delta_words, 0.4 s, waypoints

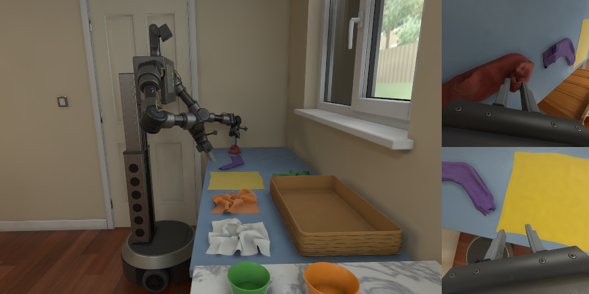R -58 402 1453, 40 90 17, 40 0 -92, 42. L 94 442 2016, -8 81 -59, -37 -57 -73, 22. Base. Camera 1299, 0 22 98, 100 2 0

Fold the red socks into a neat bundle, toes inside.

R right 0 L left 4 up 29 away 55 tipaway 12 ccw 18 tipright 10 B500500500
